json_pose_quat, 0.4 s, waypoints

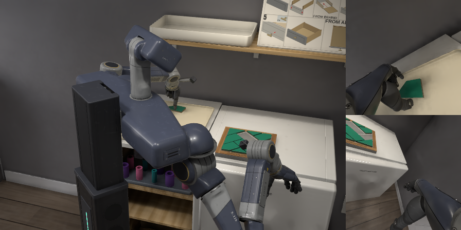R 382 -270 947, 0 0 -100, 100 0 0, 96, tips 15 -12 123, 21 106 124, 4 106 125, -13 107 122, -28 104 102. L 533 576 888, 1 0 -100, -60 -80 -1, 40, tips 15 -9 125, 15 -84 125, 6 -44 74, -10 -40 66, -22 -39 59. Base. Camera -509 -1020 1808, 48 75 -46, 84 -54 1
{"right": {"position": [0.382, -0.270, 0.947], "rotation": [0.001, -0.708, -0.707, 0.000], "gripper": 0.096, "thumb": [0.015, -0.012, 0.123], "index": [0.021, 0.106, 0.124], "middle": [0.004, 0.106, 0.125], "ring": [-0.013, 0.107, 0.122], "little": [-0.028, 0.104, 0.102]}, "left": {"position": [0.533, 0.576, 0.888], "rotation": [0.003, -0.948, 0.317, -0.003], "gripper": 0.040, "thumb": [0.015, -0.009, 0.125], "index": [0.015, -0.084, 0.125], "middle": [0.006, -0.044, 0.074], "ring": [-0.010, -0.040, 0.066], "little": [-0.022, -0.039, 0.059]}, "base": [0.000, 0.000, 0.000]}

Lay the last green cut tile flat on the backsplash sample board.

{"right": {"rotation": [0.001, -0.708, -0.707, -0.001]}, "left": {"position": [0.533, 0.573, 0.871], "rotation": [-0.002, -0.947, 0.321, -0.001], "gripper": 0.041, "thumb": [0.015, -0.008, 0.125], "index": [0.015, -0.085, 0.125], "middle": [0.006, -0.043, 0.074], "little": [-0.022, -0.040, 0.059]}}
